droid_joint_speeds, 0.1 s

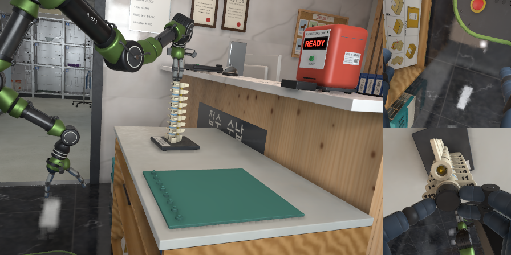R joints -35 51 70 27 -91 142, 608 209 1041, 0 -1 -100, -17 -99 1, 24, tips 0 -21 129, 12 21 131, -12 19 131. L joints 4 -33 92 0 -85 0, 165 227 548, 24 2 -97, -97 -7 -24, 126, tips 0 75 145, 12 -74 147, -12 -74 147. Torso joints 583. Base. Camera 172 -1076 1118, 38 90 -21, 93 -36 9

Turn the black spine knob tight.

[0.04, 0.49, -0.99, 0.49, -0.79, -1.77, 0.80, 0.000, 0.000, 0.000, 0.000, 0.000, 0.000, 0.000, 0.000, 0.000, 0.01, 0.00, 0.00, 0.00, 0.00, -0.01, 0.00, 0.000, 0.000, 0.000, 0.000, 0.000, 0.000, 0.000, 0.000, 0.000, 0.000, 0.000, 0.000, 0.00]
